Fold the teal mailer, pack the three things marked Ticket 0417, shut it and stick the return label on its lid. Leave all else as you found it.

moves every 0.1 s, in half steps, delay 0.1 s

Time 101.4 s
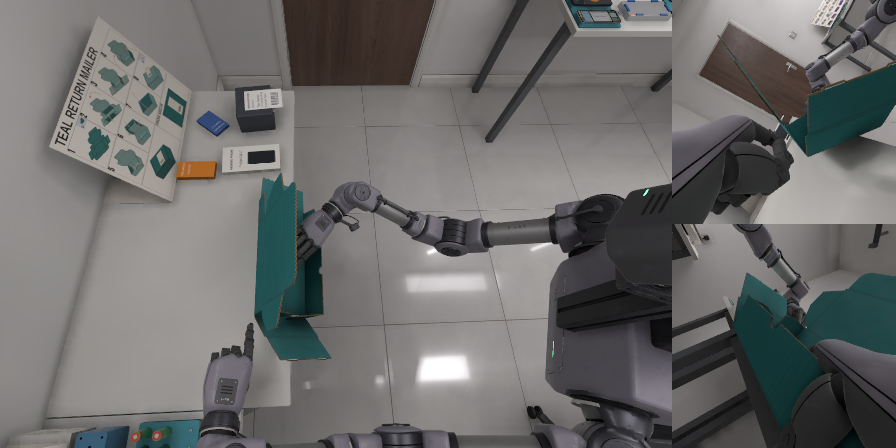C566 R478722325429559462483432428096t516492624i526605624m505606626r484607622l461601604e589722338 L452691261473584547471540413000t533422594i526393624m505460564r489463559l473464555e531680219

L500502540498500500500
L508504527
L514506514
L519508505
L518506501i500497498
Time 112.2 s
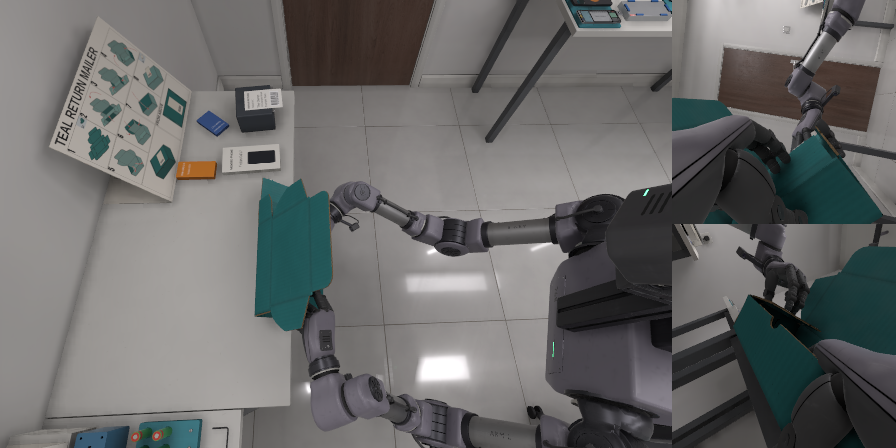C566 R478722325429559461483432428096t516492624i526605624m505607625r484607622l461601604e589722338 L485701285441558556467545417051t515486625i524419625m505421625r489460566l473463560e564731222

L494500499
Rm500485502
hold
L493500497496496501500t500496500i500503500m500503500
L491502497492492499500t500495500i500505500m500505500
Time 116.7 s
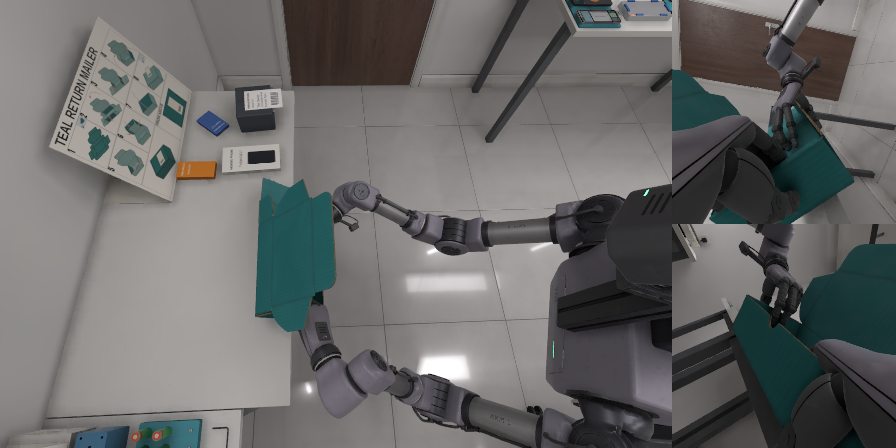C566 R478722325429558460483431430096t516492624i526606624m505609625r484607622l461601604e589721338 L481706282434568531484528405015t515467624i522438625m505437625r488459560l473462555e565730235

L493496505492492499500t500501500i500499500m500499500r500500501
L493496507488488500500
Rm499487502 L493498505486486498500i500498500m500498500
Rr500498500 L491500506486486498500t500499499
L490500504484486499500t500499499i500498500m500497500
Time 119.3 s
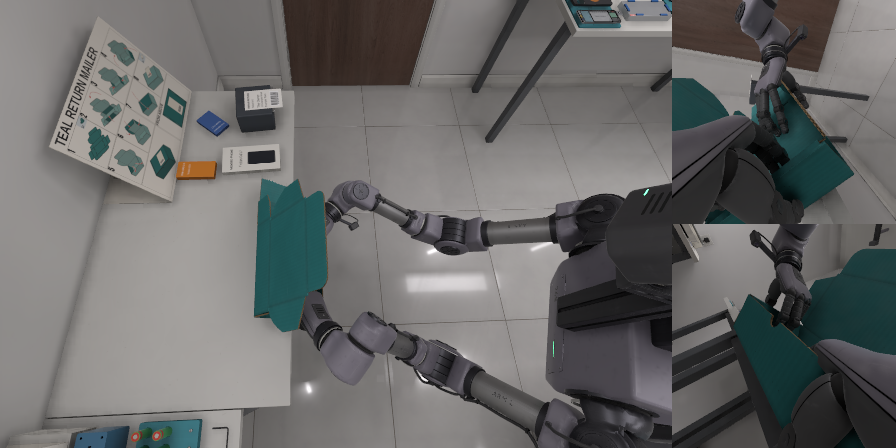C566 R477722325430560461482432428096t516492624i526606624m505607625r484606622l461601604e588721338 L478707284431572505502509400033t515476625i523428626m505428625r489459561l473462559e569724255

Lt505458481i498523493m500520492r500500499
Lt505457479i498520493m500517493r500500498l500500497
L491510491t506456477i499515494m500512495r500500499
L492508491i499515494r500500499l500500498
Li499516494m500513495r500500499l500500498
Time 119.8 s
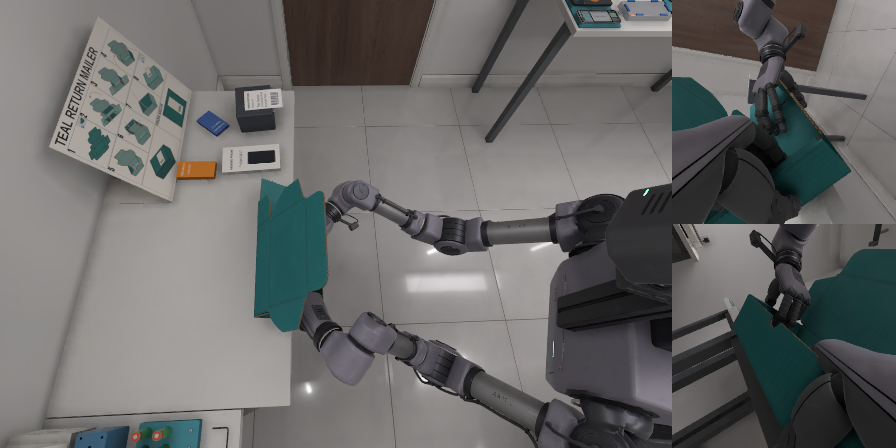C566 R477722325430560461483432429096t516492624i526606624m505606625r484606622l461601604e588721338 L478708283431572504502508400016t514470623i522439623m505438622r488456559l473462556e569725254

L493506493r500501499l500500498
L493506493t507459478i499517494r500501499l500499498
L495504493504502497500
Rm499483502 L497502492506504499500i499518493m500515494r500501499l500499498
L499500492506506499500
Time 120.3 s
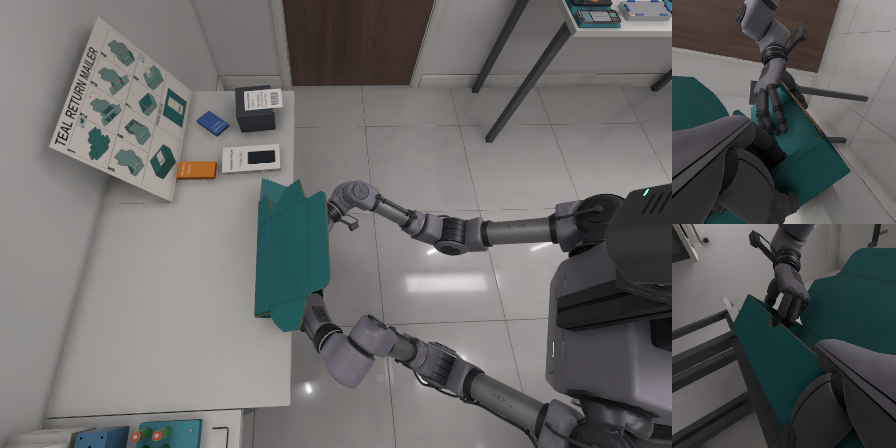C566 R477722325430559460483432429096t516492624i526606624m505607625r484606622l461601604e588721338 L479708283431572507501510401016t514469623i522438624m505437623r488456557l473462553e568726252

L499498492506506499500
L501496494508506499500r500501499l500499499
L501492494508506499500
L503490493510508498500
L503488493510508500500
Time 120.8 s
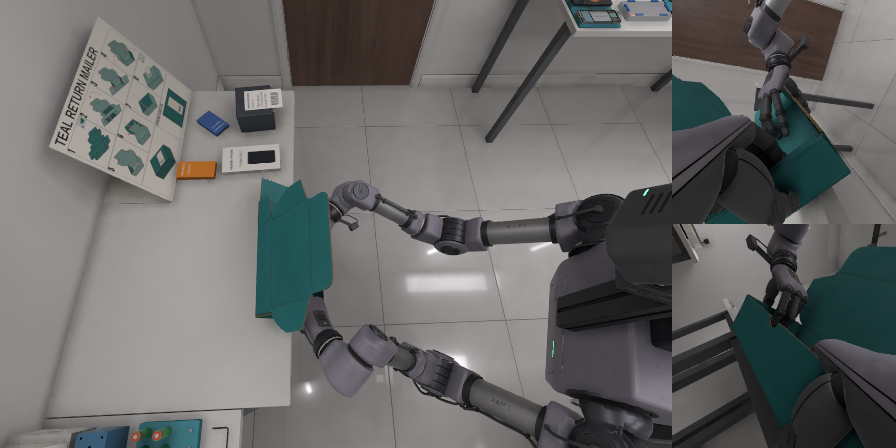C566 R478722325430559460484432429096t516492624i526606624m505607625r484606622l461601604e588721338 L479708283432572514496515401016t515468623i522438624m505438624r488456556l472460551e567727247

Rm499482503
Lt507456476i498523491m500519491l500499500
hold
hold
L497490496502500500500t507457477i498521491m500518491
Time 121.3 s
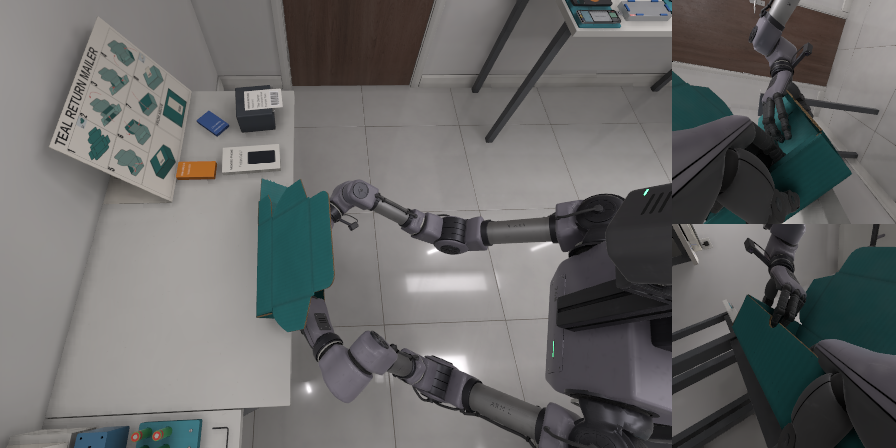C566 R478722325430558459485431429096t516492624i526606624m505607625r484606622l461601604e588721339 L480707283432571518493518402015t514468624i522438625m505438624r488456556l472460551e567728245

L498492498500498498500t503478492i499511496m500509496
L498492500496496499500t500501500i500500499m500501500r500500501
L498492500494494499500i500499500m500499500r500500501
L498492502494494499500
L494494503494494501500t500499499i500499500m500499499
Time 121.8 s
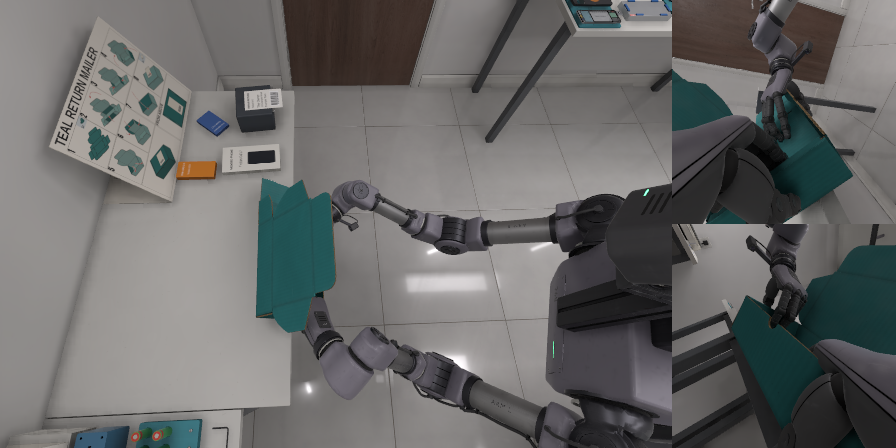C566 R478722325429558459484431429096t516492624i526606624m505607625r484606622l461601604e588721339 L480707283432572513497515401020t514471624i522436625m505436625r488456557l472459551e568726250

L494496501494494501500t500499499i500499500m500499499
L494496501492492499500t500503499i500495500m500495500l500501501
Rt501500500 L492498503492494499500t501507500i501490500m500491500r500502504l500501504
Rm499482503 L490502502t501508500i501490500m500490500r500501505l501502505
L488504498498498500500t501505500i501492499m500491500r500501505l501502506
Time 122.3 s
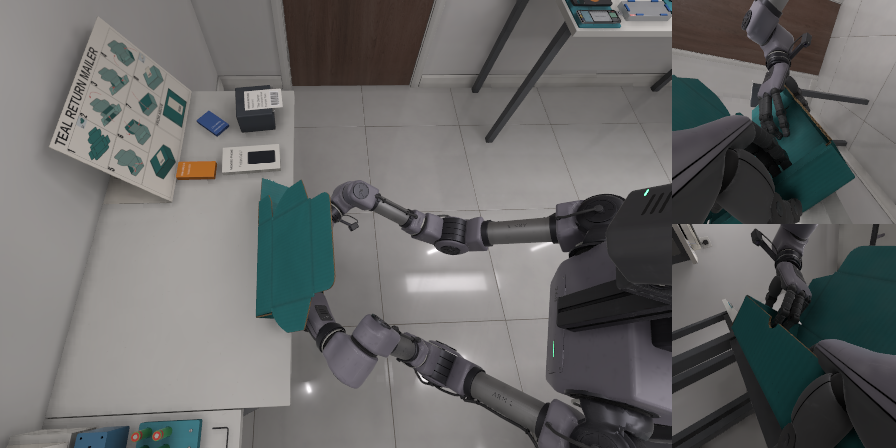C566 R478722325429558459484431429096t516492624i526606624m505607625r484606622l461601604e588721339 L480707284432573505502509400034t515478624i523428625m505428625r488457559l472461554e569724255

L487506494t500500501i500495500r500501504
Rt499500500 L487506496i500498500r500502503
L487508496t500498500m500502500r500502504l500500501
Rm499482502 L485510496i500502501m500504501r500502505l500500501
L483512495
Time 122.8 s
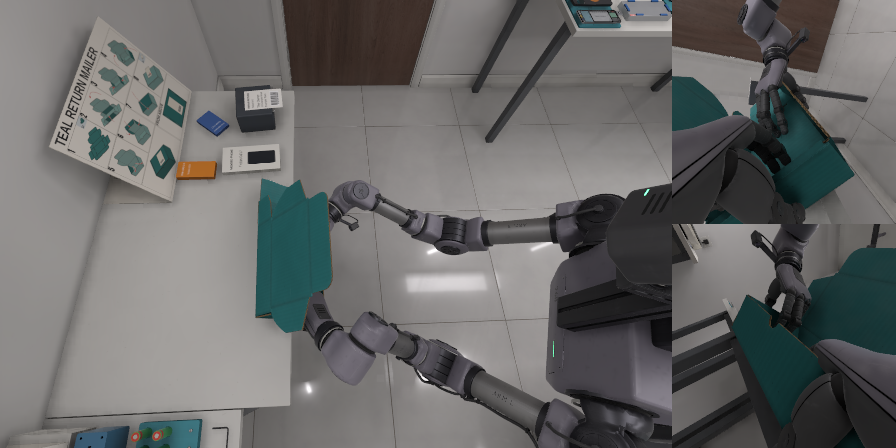C566 R478722325430559460484432429096t516492624i526606624m505607626r484606622l461601604e588721338 L479707284432573505502509400042t515479624i523422625m505422625r489459562l473462559e569724255

L483514495i500504500m500503500r500502506
Lm500503500r500502507
Rm499482501 L487514492
Li500502500r500501508
Li500502500
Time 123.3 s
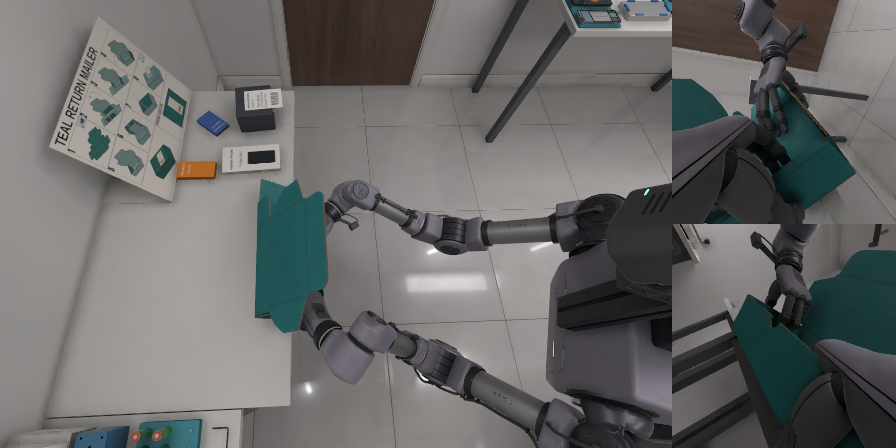C566 R478722325430560460483432428096t516492624i526606624m505606626r484606622l461601604e588720338 L478707284431572504502508400038t515479624i523425625m505426626r489460562l473462559e569724255

Li500502500
Lt500499501i500501500r500500506
Lt500497501i500499500r500500505
Rm499483501 L489514492t500496500r500500504
L490514489t500494500
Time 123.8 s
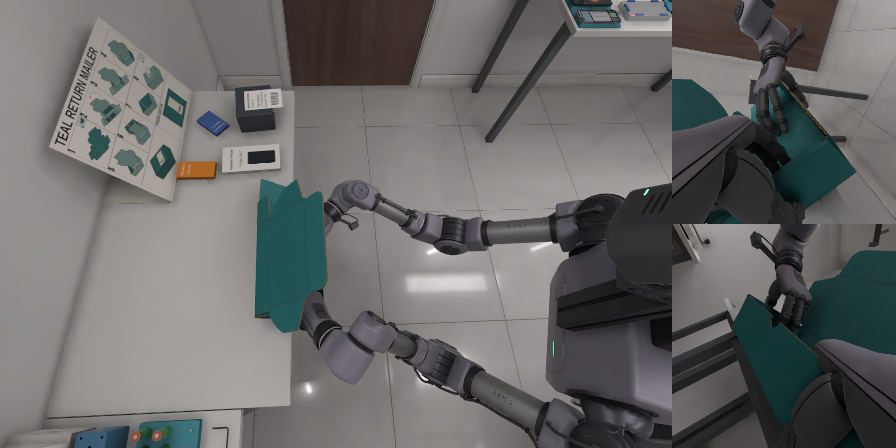C566 R478722325430560460483432428096t516492624i526606624m505606626r484606622l461601604e588720338 L478707284431572504503508400037t515477625i523425626m505426626r489460562l473462559e569724255

L490512489t501484496i499508499m500508498r500500504l500500499
Rm499483501 L490512489t503468488i499517496m500516494r500500501l500500498
L490510489t506455477i498524493m500523490r500500499l500500497
Rm499484501 Lt506456477i499517494m500516493r500500499
L491508493t507456477i499512497m500511497r500500499l500500498
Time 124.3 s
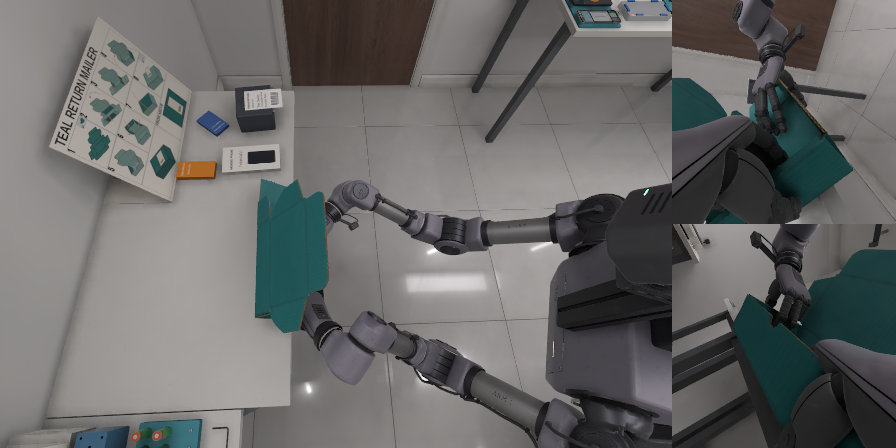C566 R478722325430560460483432428096t516492624i526606624m505606625r484606622l461601604e588720338 L478708283431572503503507400017t514470623i522439623m505439621r488456560l473462557e569724255

L493506493l500500498
Li499512496r500501499l500500498
L491506495i499514495m500514495l500500498
L493506495504502497500r500501499l500499498
L495502495506504497500
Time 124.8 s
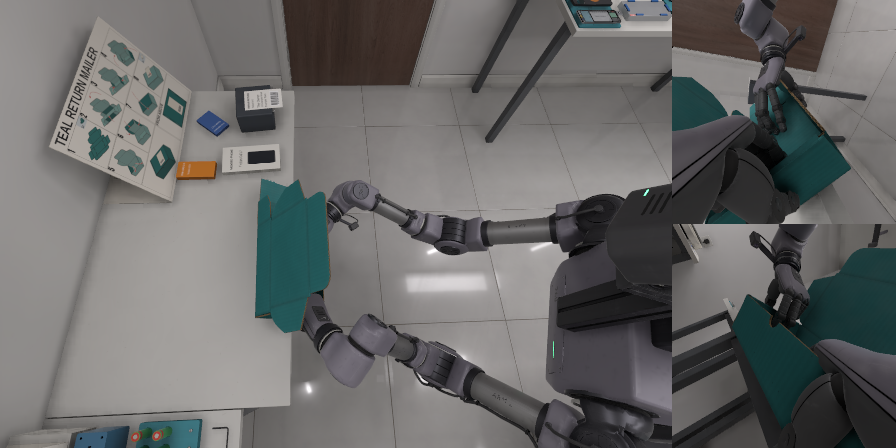C566 R478722325430559460483432429096t516492624i526606624m505606625r484606622l461601604e588721338 L479708283431572505502508400016t514468624i522437624m505437623r488455558l473462554e568725253

L497500494506504499500
L499498494508506499500m500514494r500501499l500499498
L499496494508506499500
L501494494508506499500
L501492496510506498500
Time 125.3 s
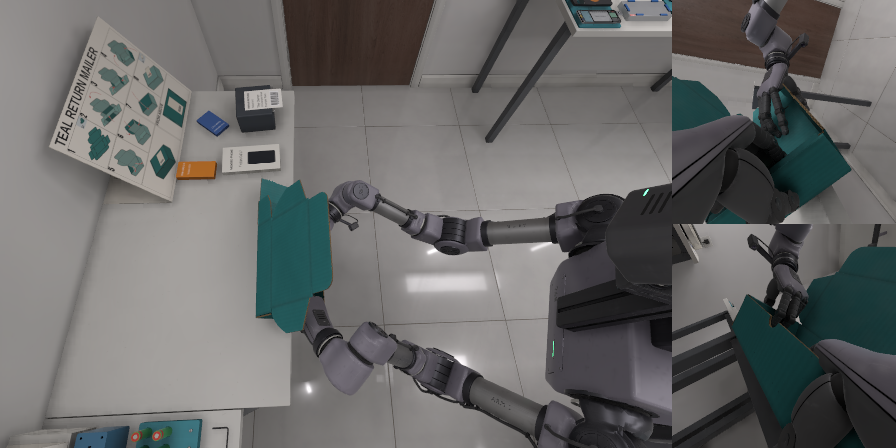C566 R478722325430559460484432429096t516492624i526606624m505607625r484606622l461601604e588721338 L479708282431572511497513401016t514468624i522437624m505437624r488455558l472461551e568727249

L503490495510508498500
L501488496508506501500t507455475i498519493m500519492r500501499l500499500
L502490498506504499500
L500490498
Rm499482503
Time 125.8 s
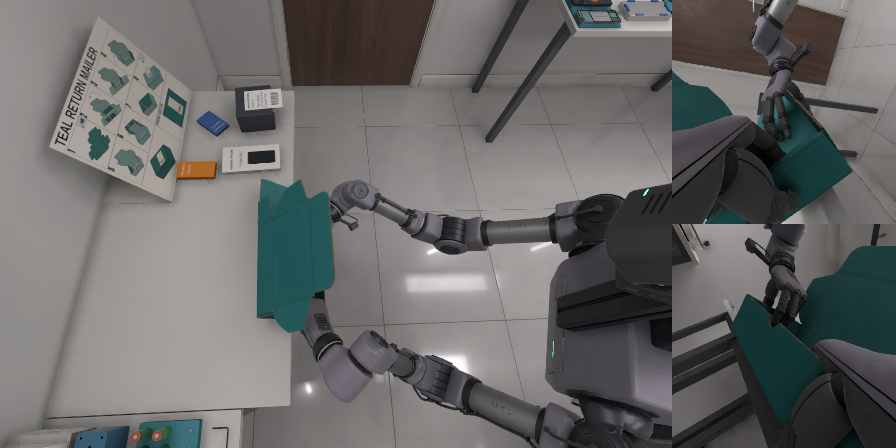C566 R478722325430558459485431429096t516492624i526606624m505607625r484606621l461601604e588721339 L480707282432571517493517402015t514467624i522437624m505437625r488455557l472460551e567728245

hold
hold
hold
hold
hold
hold
hold
hold
hold
Rm499481503
hold
hold
hold
hold
Lt509455474m500519490r500501499
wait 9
L497492496508504501500
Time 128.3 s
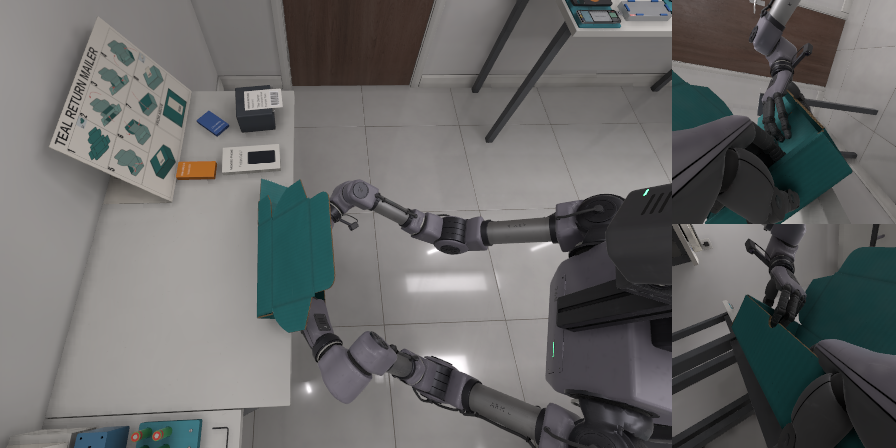C566 R478722325430558459485431429096t516492624i526606624m505607625r484606621l461601604e588721339 L480707282432572517493517402015t514467624i522437625m505437625r488456556l472460551e567728245

L497492496512508502500
L497494496514512502500
Rm499482502 L497492496514512500500
Rm499482502 L497492496514512500500
Rm499482502 L497492496514512500500
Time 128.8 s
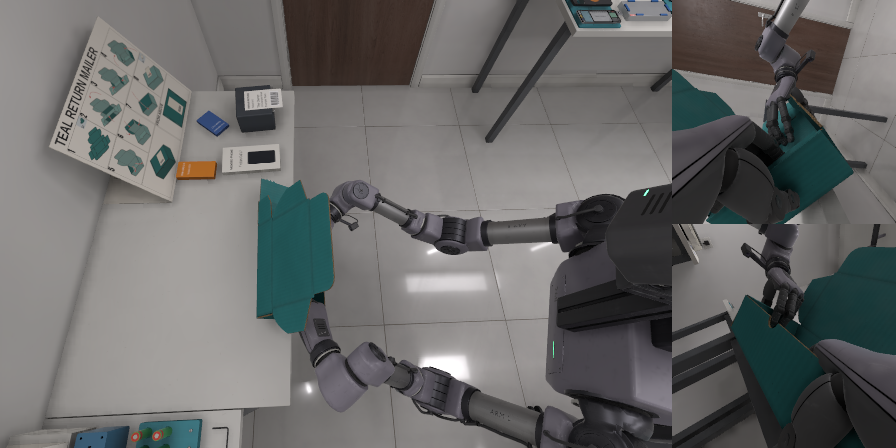C566 R478722325430558459484432429096t516492624i526606624m505606625r484606621l461601604e588721339 L480707282433569528486525404015t514467624i522437625m505437625r488456557l472460551e566730237

Rm499482502 L497494496516512501500
Rm499482502 L495494497516512501500
Rm499482502 L496496499516512499500
Rm499482502 L496496499514512500500
Rm499482502 L496496499
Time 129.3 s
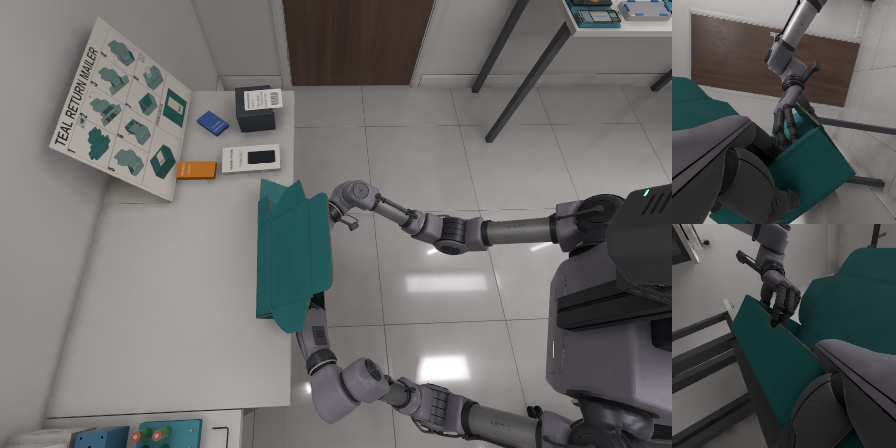C566 R478722325430559460484432429096t516492624i526606624m505606625r484606621l461601604e588720339 L480707282435565540477534409014t514467624i522438625m505438625r488455557l472460551e564731227

Rm499482502 L496496501508506499500
Rm499482502
Rm499482502
hold
hold
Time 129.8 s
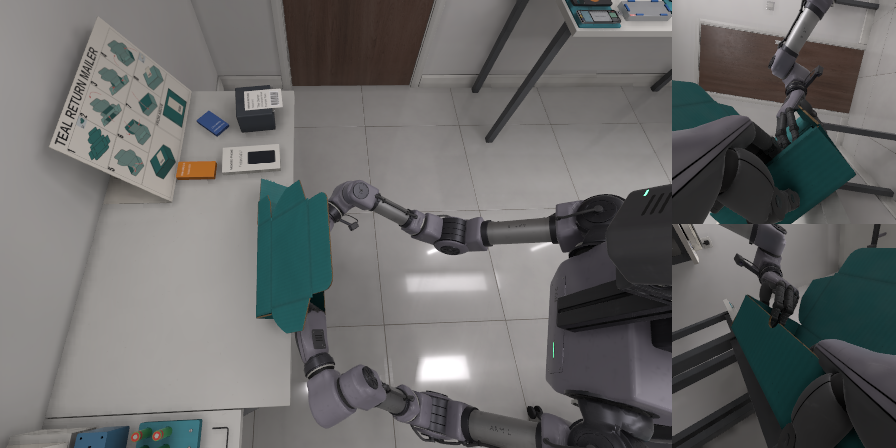C566 R478722325430559460484432429096t516492624i526606624m505606625r484606621l461601604e588721339 L480707282436563543475536410014t514467624i522438624m505439625r488455558l472460551e564731226

hold
hold
Rm499483502
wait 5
Rm499483501
Rm499483501
Rm499483501
Rm499483502
Rm499483502
Rm499483502
Rm499483502
Rm499483502
Rm499483502
Rm499483502
Rm499483502
Rm499483502
Rm499483502 Lt507456476i499516494r500501499
L496494503500498498500t503477492i500508497m500509496
L498494502493492497500t501500500i500500499m500500501r500499500
L499492504489486496500t500501500i500499500m500499500r500499500
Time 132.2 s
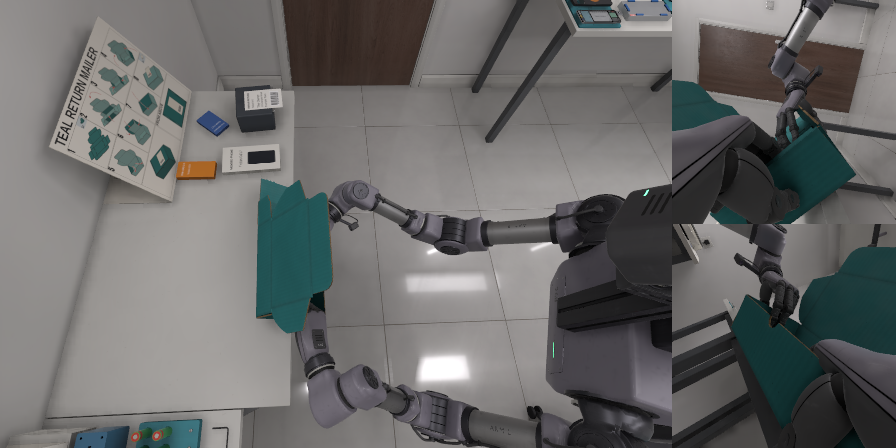C566 R478722325430559460484432429096t516492624i526606624m505606625r484606621l461601604e588721339 L480707282435564541477534409015t514468624i522438625m505438625r488456557l472460551e565731228

Rm499483503 L501492504485484496500r500500501
Rm499483503 L500492502484484499500t500499499i500499500m500499499
L498492500484486499500t500499499i500499500m500500499
Rm499482503 L498492500484484499500t501501499i500498500m500498499
L498492500484484499500i500498500
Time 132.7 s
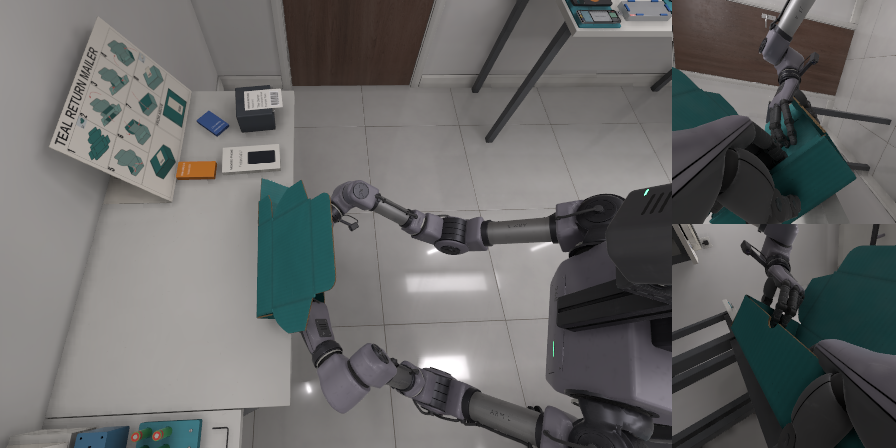C566 R478722325429558459484431429096t516492624i526606624m505607625r484606621l461601604e588721339 L481706282433570523490522403022t514471624i522434625m505434626r488456558l472460551e567729243

L498494500482484499500
Rm499482502 L498496498481484497500r501504508l501503508
Rm499482502 L498496498486488498500t501493499i500504499m500505498r501504507
Rm499482502 L495496497t502485496i499508498m500509497r500502503l500501504
Rm499482502 L495496495498498500500t502478493i499512497m500513496r500500497l500499498
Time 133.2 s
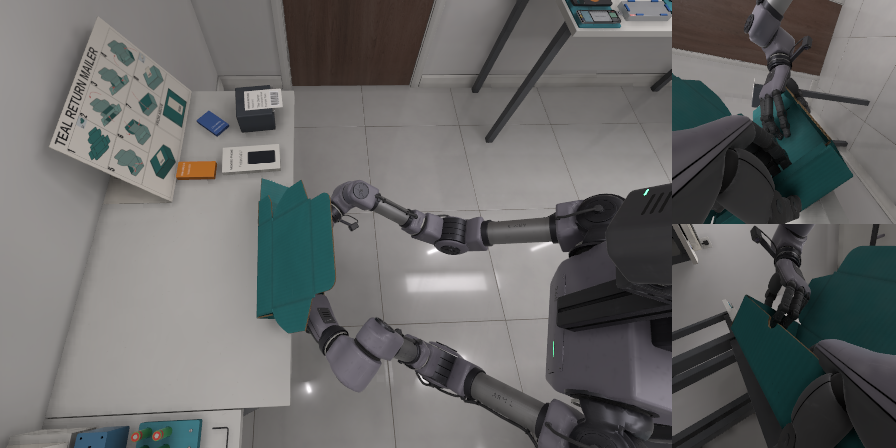C566 R478722325429558459484431429096t516492624i526606624m505607625r484606621l461601604e588721339 L482706282432573505503509400021t515469623i522433625m505433625r489459564l473463558e569725255

Rm499482502
Rm499482502 Lt501487496i500505499m500506498r500500497l500500498
Rm499482502 L494496499t502484494i499507498m500507497r500500497l500500498
Rm499482502 Lt504471486i499514495m500514494l500499498
Rm499482502 Lt505463479i499518493m500518491r500499498l500499498
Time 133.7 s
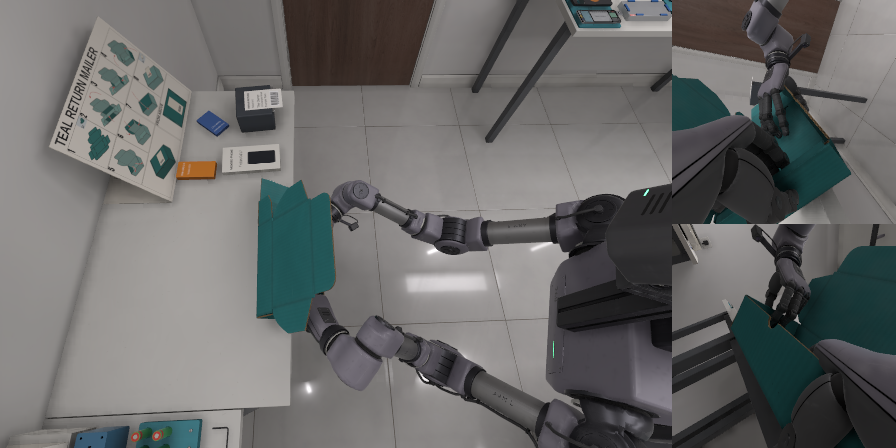C566 R478722325429558459484431429096t516492624i526606624m505606625r484606621l461601604e588721339 L482706282432573504503509400012t515465623i522438624m505438624r488459559l473462554e569725255

Rm499482502 Lr500499498l500499498
Rm499482502 Lt506462479i498519493m500519491l500499498
Rm499482502 Lr500499498
Rm499482502 L494496499t506462478l500499499
Rm499482502
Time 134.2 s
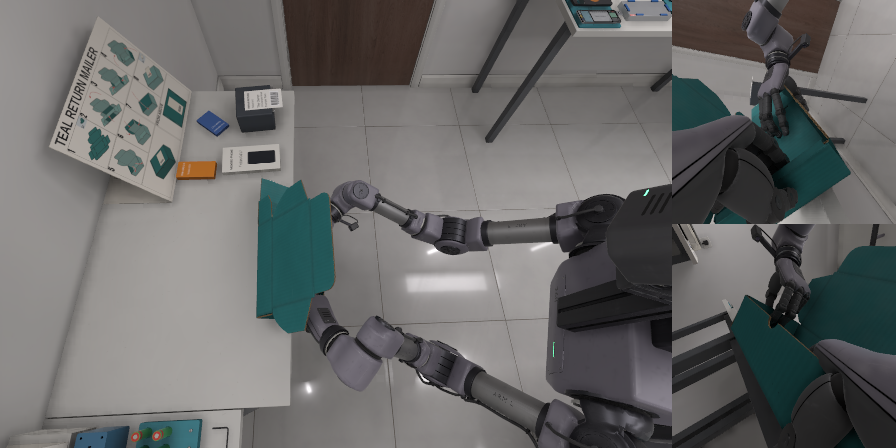C566 R478722325429558459484431429096t516492624i526606624m505606625r484606621l461601604e588721339 L482706282432573505503509400007t515464622i522441624m505441623r488458556l472460551e569725254

Rm499482502 L494496499
L494496499506504501500t507462478i499517493m500516492
Rm499482502 L495496497511510502500
Rm499482502 L495496497512512502500
L494496499512512502500
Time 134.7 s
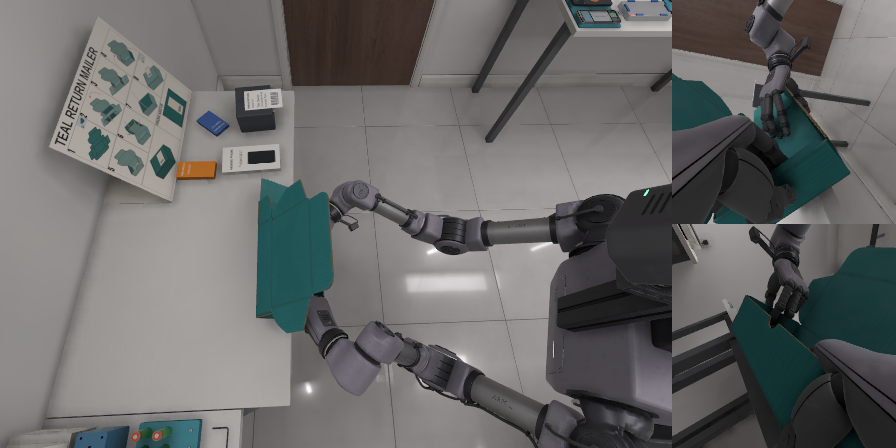C566 R478722325429558459484431429096t516492624i526606624m505606625r484606621l461601604e588721339 L482706281432573511499513401003t514461622i521443624m505442624r488457556l472460551e568727249

Rm499483502 L494496499514512502500
Rm499483502 L496496499514512502500
Rm499483502 L496496499512512502500i499518491m500518490
Rm499483502 L496496499512512502500
Rm499483502
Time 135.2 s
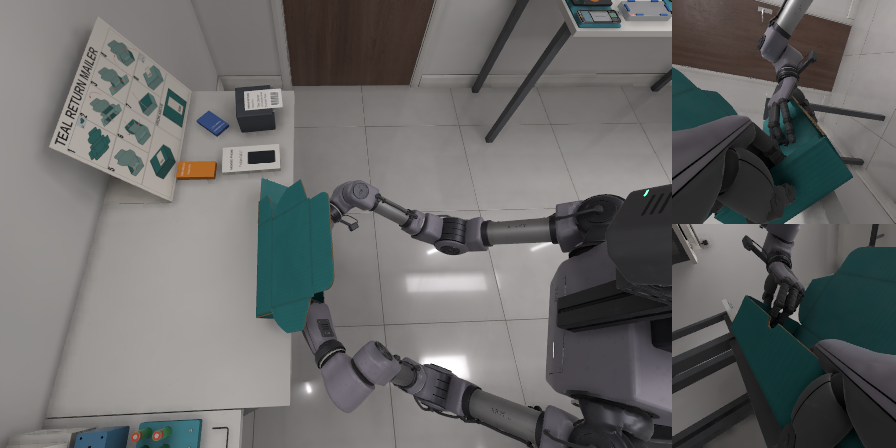C566 R478722325429558459484431429096t516492624i526606624m505606625r484606621l461601604e588721339 L482706281433570525489524403003t514460622i521442624m505442624r488457556l472460551e566730238

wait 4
Rm499483503
Rm499483503
Rm499483503
hold
Rm499483502
Rm499483502
Rm499483502
Rm499483502
Rm499483502
Rm499484502
Rm499484502
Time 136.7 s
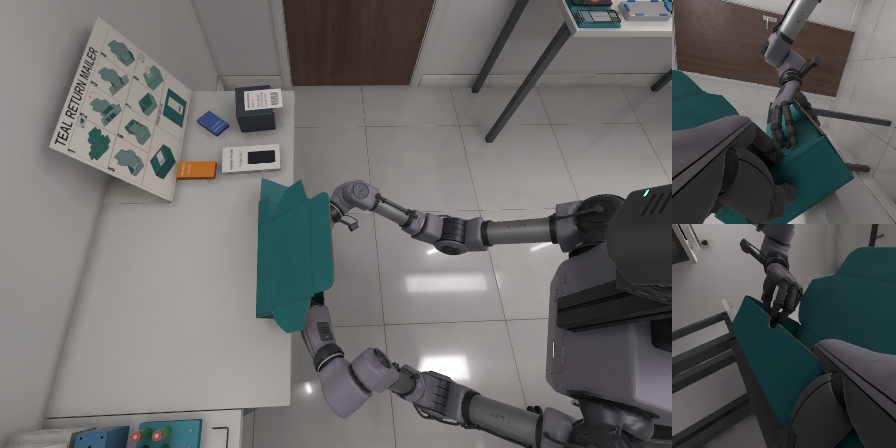C566 R478722325429558459484431429096t516492624i526606624m505606625r484606621l461601604e588721339 L482706281433569528487526404003t514460622i521442624m505442624r488457556l472460551e566730237

Rm499484502
Rm499484502
Rm499484502
hold
Lt508464479i498519491m500519489
Rm499484503
Rm499484503
Rm499484503
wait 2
Rm499483502
Rm499483502 L494498503496496501500t506470484i499516493m500516491
Rm499483502 L491500506486486500500t505477490i499512495m500512494
L487504506479480497500t505481492i499510496m500510495
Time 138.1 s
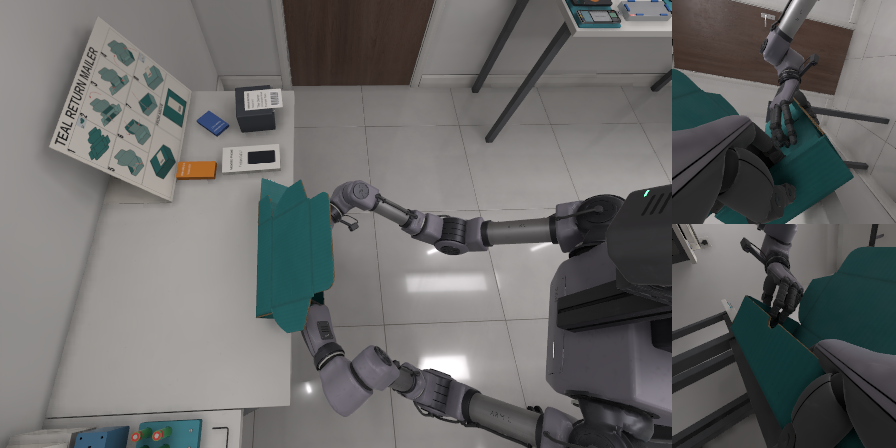C566 R478722325429558459484431429096t516492624i526606624m505606625r484606621l461601604e588721339 L482706281432570522491522403003t515460622i521442624m505442624r488457556l472460551e567729242

Rm499484502 L485508506477478498500t504484494i500508497m500509496
Rm499484502 L482512503481484497500t504486495i500507498m500507497
Rm499484502 L480516501489492498500t503488496i500506498
Rm499484502 L478520500494496499500t502488496i500505498m500506498
Rm499484502 L477522498t501489496i500504498m500505498
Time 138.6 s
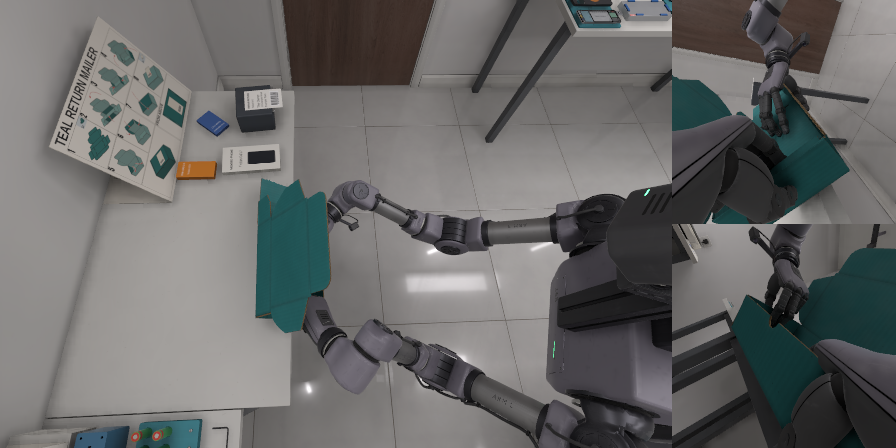C566 R478722325430559460483432429096t516492624i526606624m505606625r484606621l461601604e588720339 L480707281432573505503510400004t515462623i521443624m505442624r488457556l472460551e569725253

Rm499484502 L479518497i500504499
Rm499484502 L475522498t501489497
Rm499484502 L473526498t501490497m500504499
Rm499484502 L473528496i500503499r500500501
Rm499484502 L475528496
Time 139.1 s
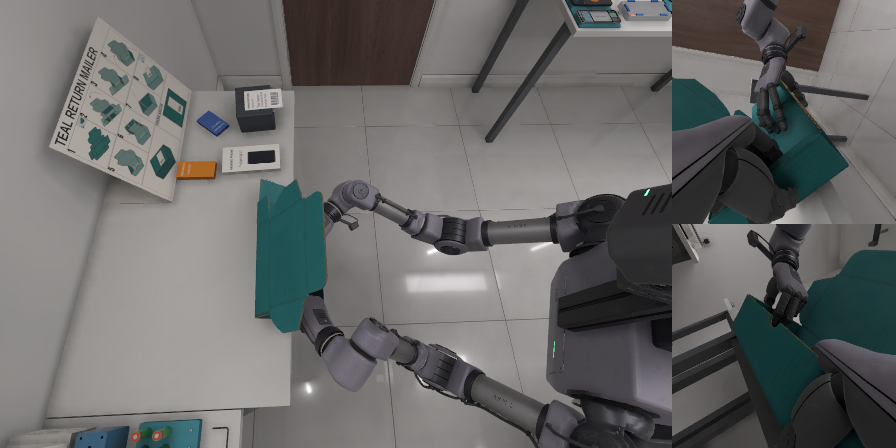C566 R478722325431560460482433428096t516492624i526606624m505605626r484606621l461601604e587720338 L479707281430572505503510401005t515463623i521443624m505443624r488457554l472460551e569725252

Rm499485502
Rm499485502
Rm499486502
hold
Rm499486501
R485530494496498490500m499487501 L485516496500500486500t500494499i500501500m500502500r500500501
R487528494496498474500m499487501 L493494497499500470500t499500500i500501500m500501500r500500501
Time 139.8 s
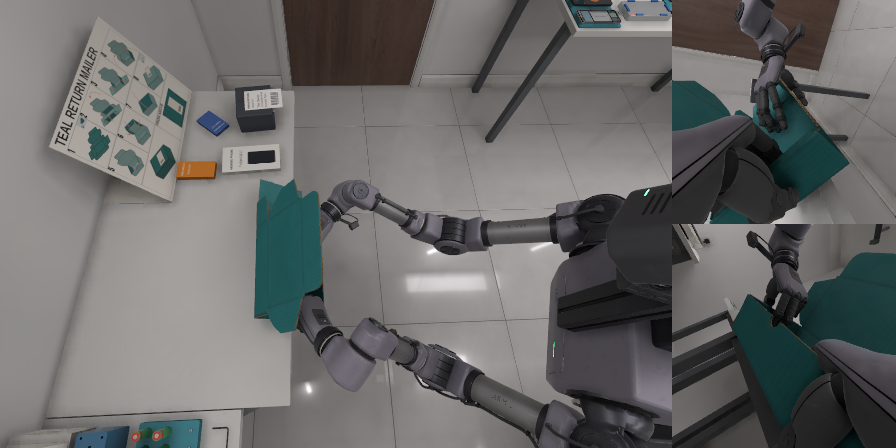C566 R478722325431561461481433428096t516492624i526606624m505605626r484606621l461601604e587720338 L478707281431572505503509400005t516463623i521443624m505443624r488457554l472460551e567725252

R489526494496498462500 L491482497502500459500t501500500i500499500m500499500r500501500
R491524493497498456500m499486502 L485482496501500457500t501501499r500500499
R491526495499498456500 L479488495502500459500t501500499i500499499m500499499r500500499
R493526495498498452500m499487503 L475494496502500459500t500501500i500498500m500499500
R495526495498500452500m499487503 L473496496502500459500t500504500i500496500m500496500
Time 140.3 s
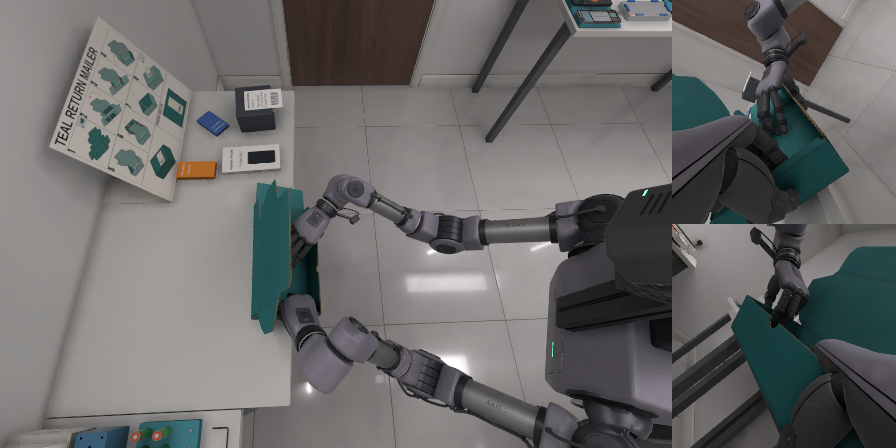C566 R479721325453579460463441428096t516492624i526606624m505605625r484606621l461601604e581712337 L477706281460592505506508401009t516466623i521442624m505441624r488457554l472460551e552713247

R497528496498500452500m499488503 L475498496502500459500m500496500
R499528496500500451500m499489503 L477498496502500461500t500503500i500496500m500496500r500501503l500501502
R501528496500500451500m499489502 L479494497503500465500t500503501i500496501m500496501r500502507l501502505
R503526495507502456500m499490502 L485480496506500475500r500502507l501502506
R505522493521504468500m499491502 L493464493514500484500t500502501i500498501m500498501r500502506l500501505
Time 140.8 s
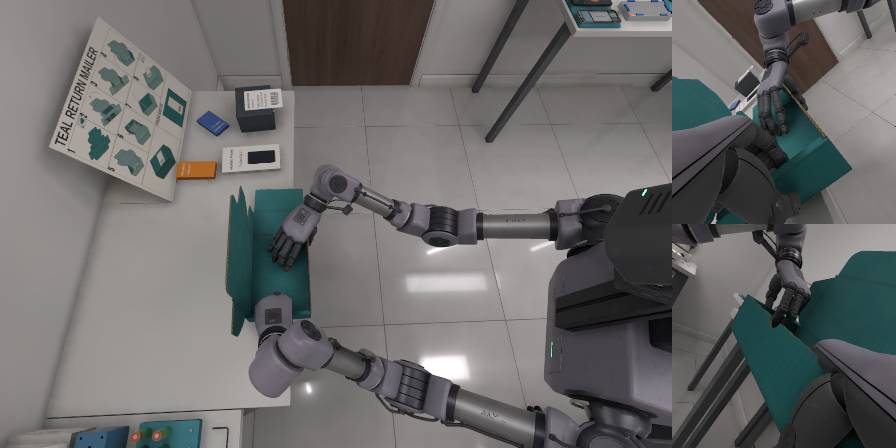C566 R479719325484591462445460427096t516492623i526606624m505605626r484606621l461601604e572697338 L472704281494600507509507401020t515471624i522436625m505436624r488459559l473461555e541698242

R507520493525504480500m499489503 L500456490517500493500r500501505l500501503
R509524492518504485500m499487503 L503452491518500499500t500501500i500499500m500499500
Rm499487503 L503462493514500502500i500499500r500500503l500500501
Rm499487503 L501480496508500501500l500500501
Rm499486503
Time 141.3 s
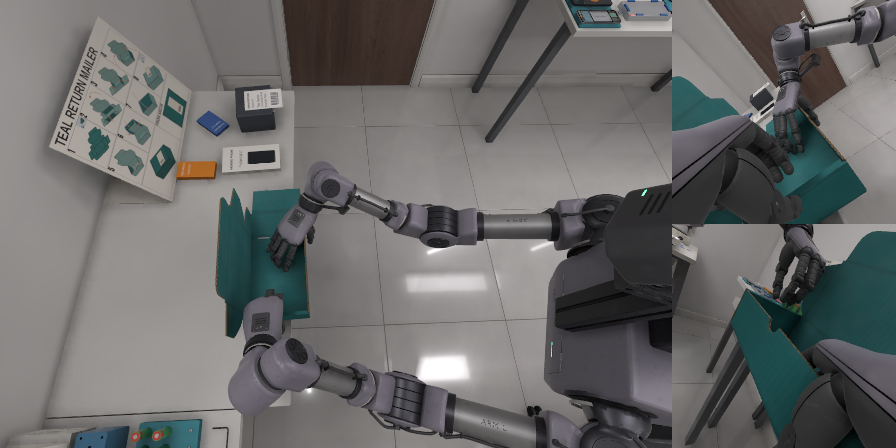C566 R479718325490595472440472425096t516492623i526606624m505608625r484606621l461601604e571696335 L471693280498598520509520402024t515472624i522434625m505434625r489460566l473462559e538695236

Rm499486503
Rm499486503
Rm499486503
Rm499486503
Rm499485503 L506504499
Rm499485503 L510506498
Rm499485503 L510506498
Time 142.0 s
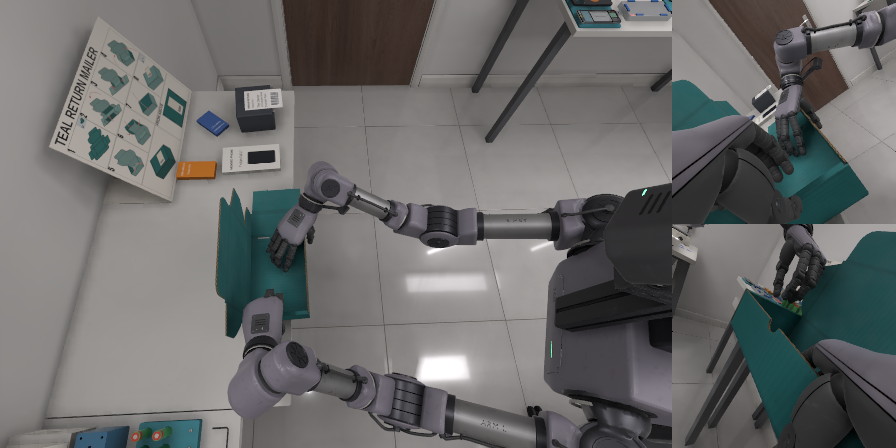C566 R479718325490595472440472425096t516492623i526606624m505607625r484606621l461601604e571695335 L472694280498598521509521403024t515473624i522434625m505434625r489460566l473462559e538696236

Rm499485503
hold
Rm499484504
Rm499484504
Rm499484504
Rm499484503
Rm499484503
Rm499484503
hold
Rm499484502
Rm499484502
Rm499484502
R508532497m499484503
Rm499484503
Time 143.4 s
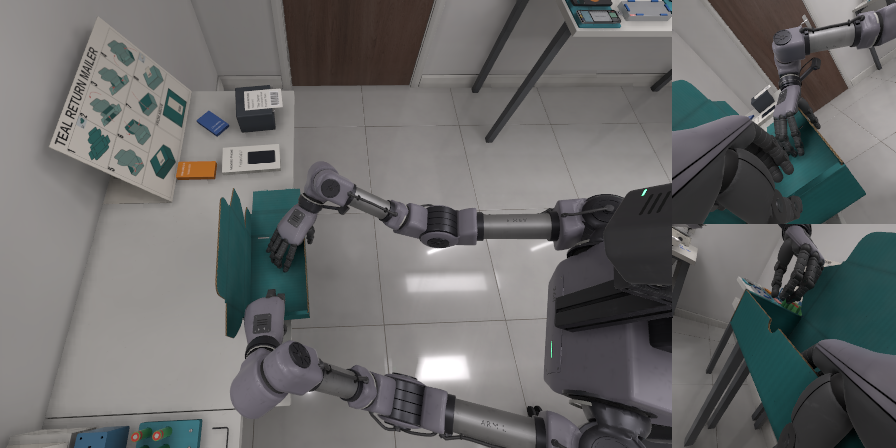C566 R479718325490595472441471425096t516492623i526606624m505607625r484606621l461601604e571695335 L472694280498598520509521403024t515473624i522434625m505434625r489460566l473462559e539696236

Rm499484503
Rm499484503
Rm499484503
Rm499484503
Rm499484503
Rm499484503
Rm499484503
Rm499484503
Rt499500500m499484503
Rm499484503
Rm499484503
Rm499483503
Rm499483503
Rm499483503
Rm499483503
Rm499483503
Rt501500500m499483503
Rm499483503
Rm499483503
Rm499483503
Rm499483503
Rm499483503
Rm499483503 L502502489508498501500t500497500i500502500m500502500
Rm499483503 L499500470522494500500t500496500i499506500m500506500
Rt499500500m499483503 L498500452533490501500t500496500i500504500m500504500
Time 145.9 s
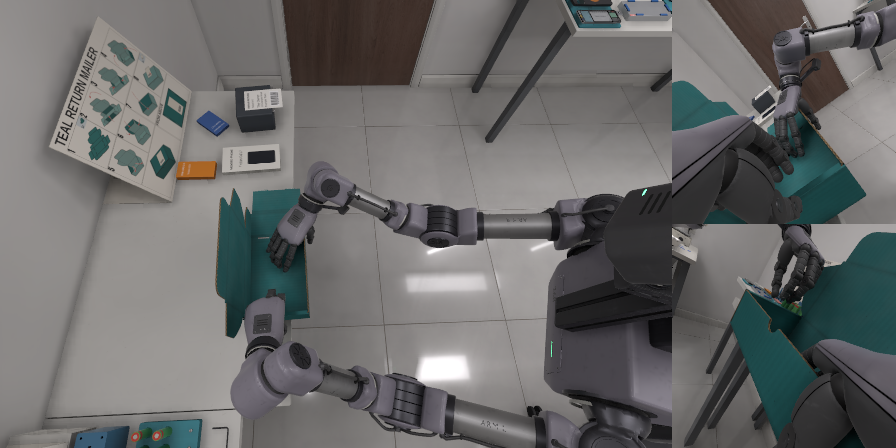C566 R479718325490595472441471425096t516492623i526606624m505607625r484606621l461601604e571695335 L472694280497597525510525404021t515471624i522435625m505435625r489460566l473462559e539699232

Rm499483503 L497500446537488502500t500496500i500505500m500505500
Rm499483503 L498502448537488502500t500496500i500504500m500504500
Rm499483502 L494502452539488502500i500504500m500504500
Rm499483502 L486504454539488504500i500501500m500501500
Rm499483503 L477506455537488504500t500493498i500504499m500503499r500500499l500500499
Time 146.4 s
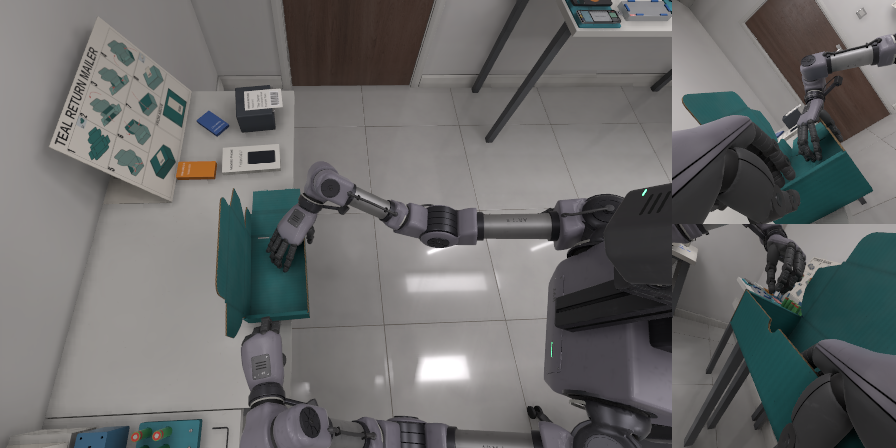C566 R479718325490595472441471425096t515492623i526606624m505606625r484606621l461601604e571695335 L470693268491584554519555418008t515465624i521442625m505442625r489460566l473462559e544710209

Rm499483503 L465508461537488504500t499500500i500501500m500501500r500499500l500500501
Rm499483503 L452510465537486504500t500499500r500499500l500500501
Rm499483503 L441510471531484505500t501492497i500504498m500504498r500500498l500500499
Rm499483503 L437508484519486503500t500500501i500499500m500500501r500501500l500500499
Rm499483503 L441504499511488502500t500496499i500502499m500502499r500501500l500500499
